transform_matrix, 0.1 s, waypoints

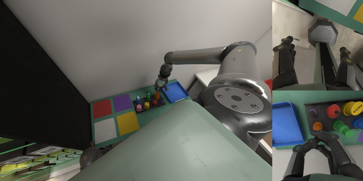R 404 -476 130, 1 1 -100, 27 96 1, 0, tips 0 -2 141, 23 -9 140, 0 9 146, -23 -10 140. L 210 106 102, 0 0 -100, 0 -100 0, 126, tips 0 76 145, 23 -74 147, 0 -74 147, -23 -74 147. Base. Camera 105 -44 807, 48 -32 -82, -55 -83 0
right matrix: -0.964 0.265 0.010 0.404 0.265 0.964 0.006 -0.476 -0.008 0.008 -1.000 0.130; gripper: 0.000; thumb: 0.000 -0.002 0.141; index: 0.023 -0.009 0.140; middle: 0.000 0.009 0.146; ring: -0.023 -0.010 0.140
left matrix: 1.000 0.000 0.001 0.210 0.000 -1.000 0.002 0.106 0.001 -0.002 -1.000 0.102; gripper: 0.126; thumb: 0.000 0.076 0.145; index: 0.023 -0.074 0.147; middle: 0.000 -0.074 0.147; ring: -0.023 -0.074 0.147
base: 0.000 0.000 0.000

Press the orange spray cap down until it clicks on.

right matrix: -0.962 0.275 0.007 0.403 0.275 0.961 0.013 -0.477 -0.003 0.014 -1.000 0.130; thumb: 0.000 -0.009 0.143; index: 0.023 0.002 0.146; middle: 0.000 0.007 0.147; ring: -0.023 0.002 0.146
left matrix: 1.000 0.000 0.000 0.211 0.000 -1.000 0.001 0.105 0.000 -0.001 -1.000 0.102
